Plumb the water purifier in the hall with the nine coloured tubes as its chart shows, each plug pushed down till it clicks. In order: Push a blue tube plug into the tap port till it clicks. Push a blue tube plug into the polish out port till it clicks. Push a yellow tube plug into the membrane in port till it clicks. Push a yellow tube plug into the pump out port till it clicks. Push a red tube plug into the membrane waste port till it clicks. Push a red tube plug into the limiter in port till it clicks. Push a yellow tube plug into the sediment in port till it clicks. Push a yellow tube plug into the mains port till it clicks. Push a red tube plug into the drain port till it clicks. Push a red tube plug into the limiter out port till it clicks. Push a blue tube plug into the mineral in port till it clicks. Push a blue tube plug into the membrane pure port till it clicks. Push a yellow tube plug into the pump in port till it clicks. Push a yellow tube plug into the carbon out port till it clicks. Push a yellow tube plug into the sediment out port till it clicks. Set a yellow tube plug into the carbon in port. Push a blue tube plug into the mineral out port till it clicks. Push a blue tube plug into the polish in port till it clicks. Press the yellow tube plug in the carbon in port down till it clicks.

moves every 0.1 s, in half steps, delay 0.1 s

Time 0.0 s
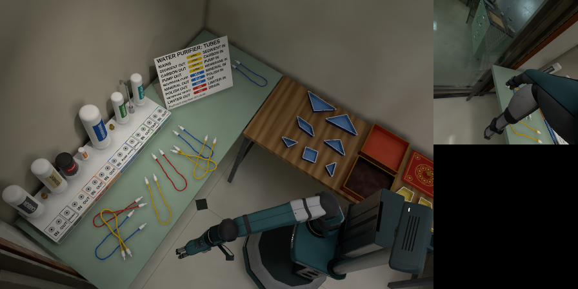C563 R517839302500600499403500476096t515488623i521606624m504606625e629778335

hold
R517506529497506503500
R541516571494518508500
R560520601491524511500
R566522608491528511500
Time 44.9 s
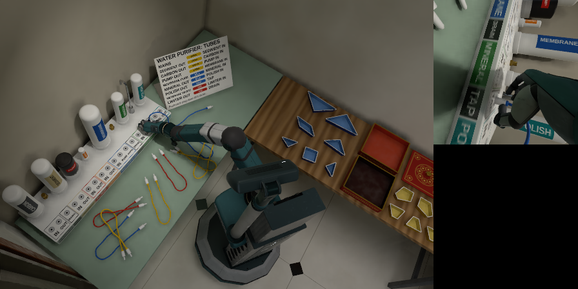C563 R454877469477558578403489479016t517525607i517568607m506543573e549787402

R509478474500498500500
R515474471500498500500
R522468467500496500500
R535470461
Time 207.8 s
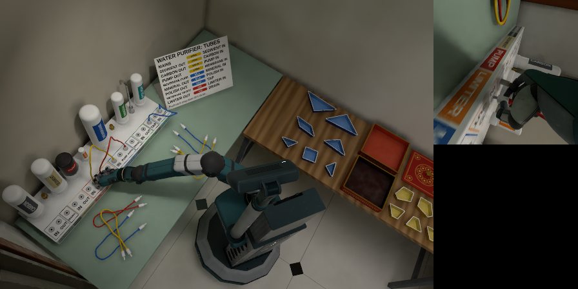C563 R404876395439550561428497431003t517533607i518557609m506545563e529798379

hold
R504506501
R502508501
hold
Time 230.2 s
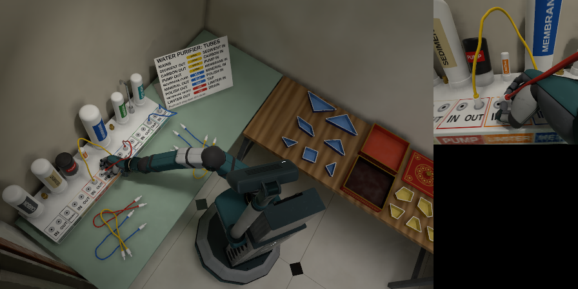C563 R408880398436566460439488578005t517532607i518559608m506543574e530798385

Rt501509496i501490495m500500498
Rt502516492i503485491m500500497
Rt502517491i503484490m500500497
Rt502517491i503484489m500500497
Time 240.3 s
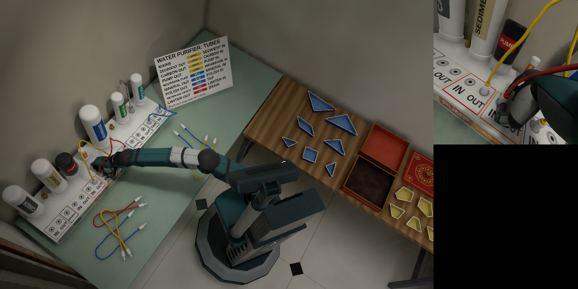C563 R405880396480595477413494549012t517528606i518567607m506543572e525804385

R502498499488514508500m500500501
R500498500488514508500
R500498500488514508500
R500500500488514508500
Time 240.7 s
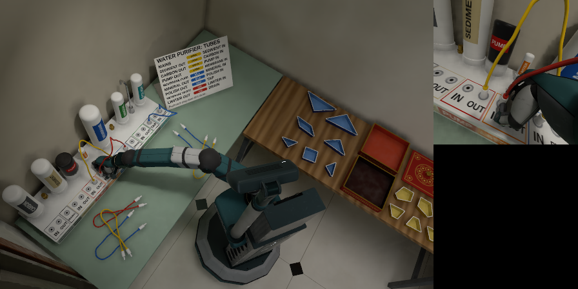C563 R405880396472591470419494558012t517528606i517566607m506543574e526802385

R502500499487514506500
R501500498487514506500
R499498498486512508500
R499498498486512508500
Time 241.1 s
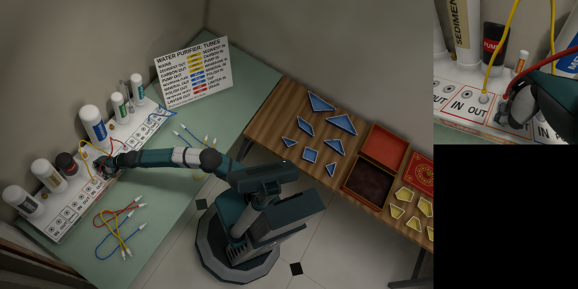C563 R405879395464586464425497567012t517528606i517566607m506543574e527801384

R500498500486512508500
R502500499485512506500
R502500499487512506500
R500498500493506504500
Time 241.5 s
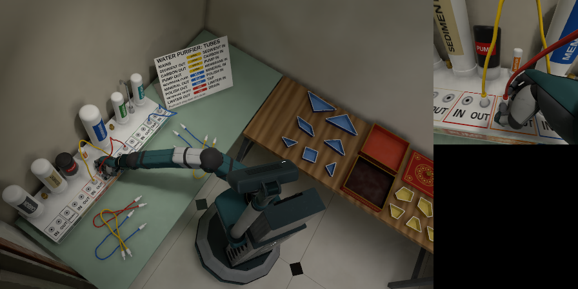C563 R405879395456580460432500574012t517528606i517566607m506543574e528800384

hold
R500500500
hold
Rt500505500i500495500
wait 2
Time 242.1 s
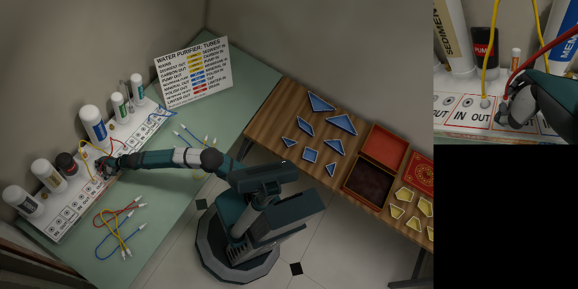C563 R405879395454579459433500575011t517529606i517565608m506543574e528800384

Ri500495500
Rt500496500i501495500
Rt500496500i501495500
Rt500502499i500498499
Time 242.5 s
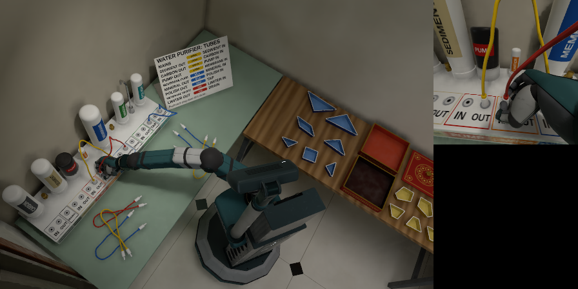C563 R405879395454579459433500575005t517532606i518560608m506543574e528800384

Rt501510496i501493495m500500498
Rt502516493i503488492m500500497
Rt502515493i503486491m500500497
Rt501516492i501484490m500500497
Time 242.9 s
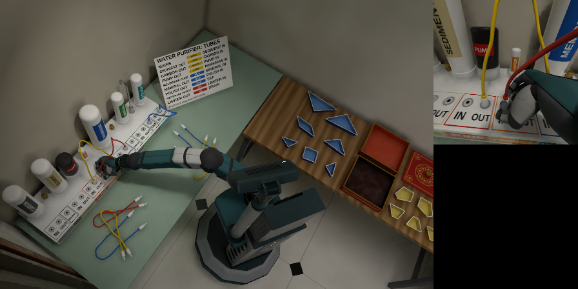C563 R405879395455579459433500575003t518533605i521558608m506543572e528800384

Ri497486491m500500497
Rt503516492m500500497
Rm500500497
Rm500500497
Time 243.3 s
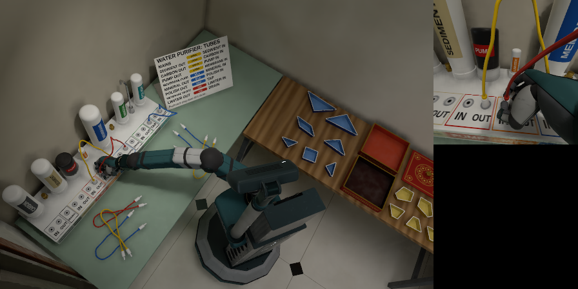C563 R404879394454579459433500575002t516534606i520558608m506544568e528800384

hold
Rt504516491m500500497
R502508499504498505500
R501516498509494510500
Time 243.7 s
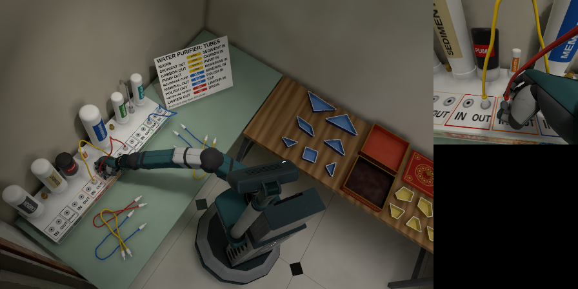C563 R404879395453579459433498574002t517534606i520558608m506544564e528800384

R501522498509494508500i502484489m500501499
R501526498505496503500
R504526499
R504526501
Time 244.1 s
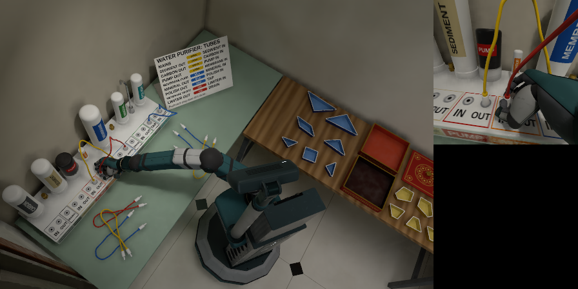C563 R404880394451578462431492572001t521535604i520558608m506544563e528800384

R505524503
hold
hold
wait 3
R504518499500500500500
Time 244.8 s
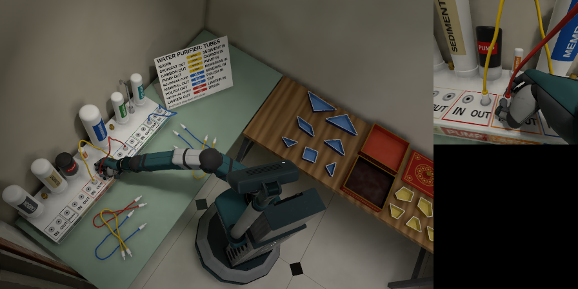C563 R404881394451578462431492572001t521536604i520558607m506545563e527801384

R503522497502498501500
R503524497502498501500
R505526496
R506526498
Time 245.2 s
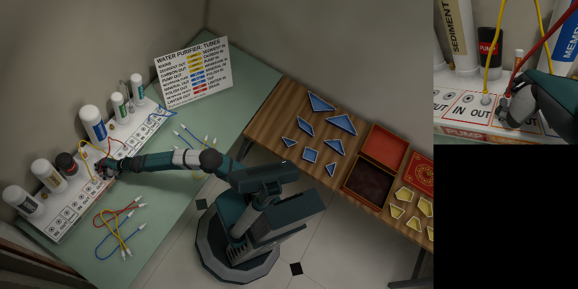C563 R404882394449578463430489571000t522536604i520558607m506545563e527801384

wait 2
R506524498
R503524497
R501524498
R502524499
R503522503t498512495i502485491
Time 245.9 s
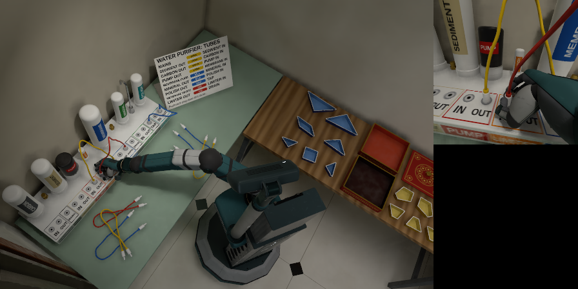C563 R404882394450578462430489571000t522537603i520558607m506545563e527801384

R505522503
hold
R507522502
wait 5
R507508502
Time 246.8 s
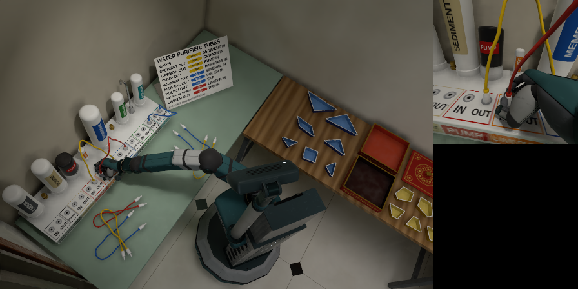C563 R404882394450578463430489571000t521537603i519558607m506545563e527801384

R507494502
R505492503
hold
hold
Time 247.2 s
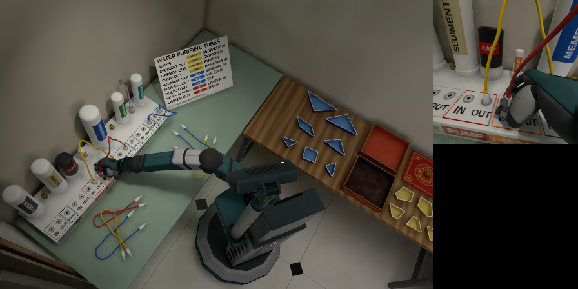C563 R404881394451579462430490571000t520537604i519557608m506545563e528801384

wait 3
R504506499
R501514498500500500500
R503520497
R504524499
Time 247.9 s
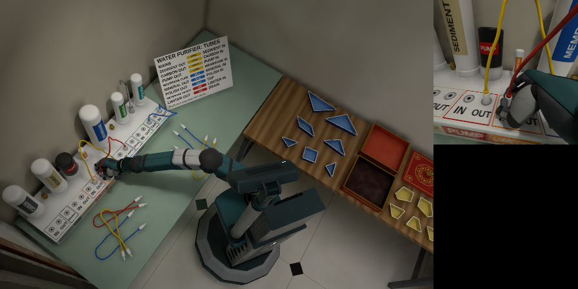C563 R404881394450578462430489571000t520537604i519557608m506545563e527801384

R504526501
R505528503
R506528500499500498500
R506528498
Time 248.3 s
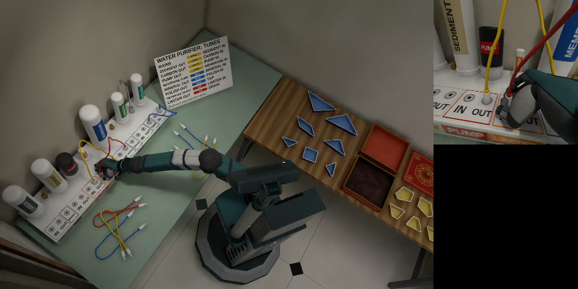C563 R404882394450578463430488570000t521537603i519557607m506545563e527801384

R503526497
R501526498
R502526499
R502526501
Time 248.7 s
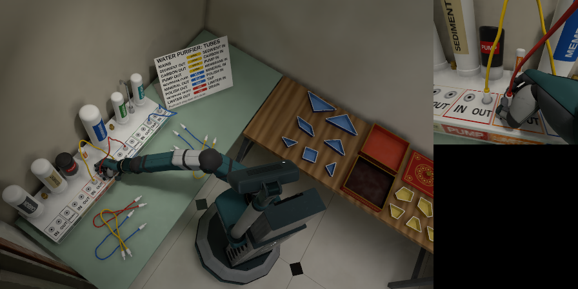C563 R404882394450578463430488570000t521538602i519557607m506545563e527802384

R505526503
hold
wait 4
R504516499t499506498i501492496
R502508499t499500500i500499500
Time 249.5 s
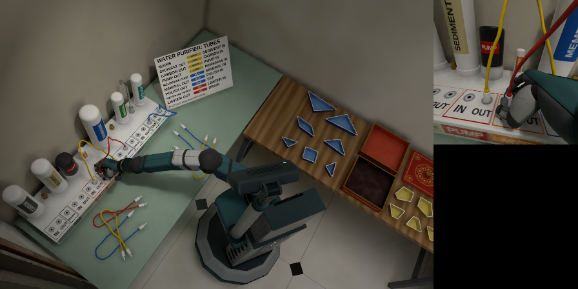C563 R404882394450578463430488570000t521538602i519557607m506545563e527802384

R502508499t500498501i500502500
R502508499t500496501i500504500
R502506499494504502500t498494501i499507500m500499503
R500500500492506502500t496492503i498507500m500500506
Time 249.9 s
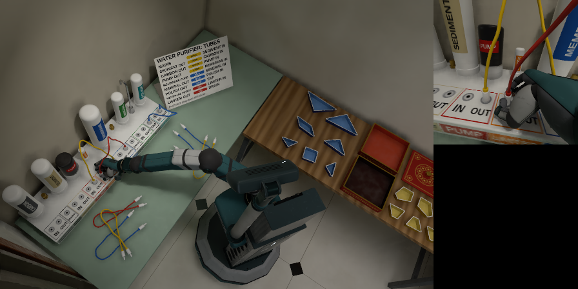C563 R404883394450578463430489571004t522534604i519561607m506545563e527801384

R500494500490506503500t496493502i499504500m500499507
R499494498491506505500t497497502m500500506
R501496498493506504500t499500501m500500505
R502496499493506504500
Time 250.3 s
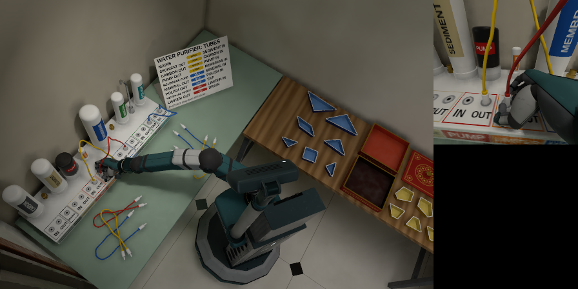C563 R404882394447574460434492574013t518527606i518566607m506544571e527801384

R501496502492506502500m500500502
R501496504490506503500
R501494502491506505500m500500501
R502494501493506504500
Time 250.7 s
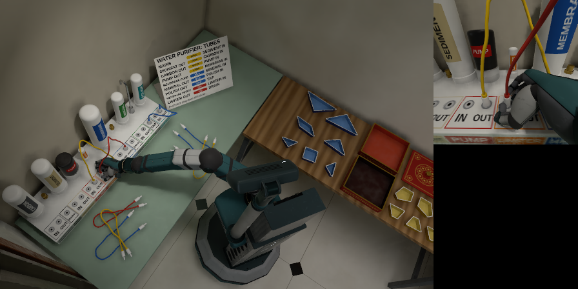C563 R404881394443570458437496578012t518528607i518566607m506544574e528801384

R502496501492506502500
R501496502490506503500
R501496502491506505500
R501496502493506504500
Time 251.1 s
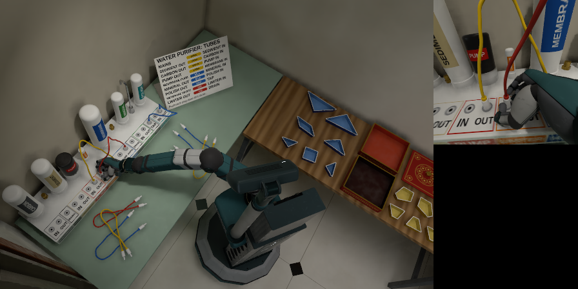C563 R404880394439566456441499580012t518528607i518566607m506544574e528800384

hold
hold
R502500499500500500500
hold
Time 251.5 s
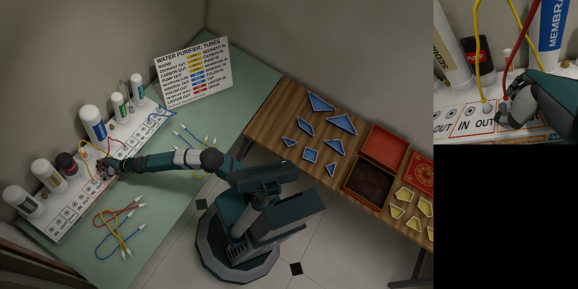C563 R404879394438564455442500581012t518528607i518566607m506544574e528800384

Rt500505500i500496501
hold
Ri500495501
Ri501495500
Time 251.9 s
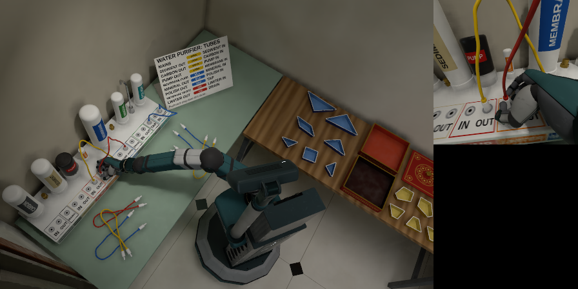C563 R404879394438564455442500581007t518532607i518563608m506544574e528800384

Rt500501500i501494500
Rt500499500i501494500
Rt500503497i501495496m500500499
Rt501511494i502490493m500500497
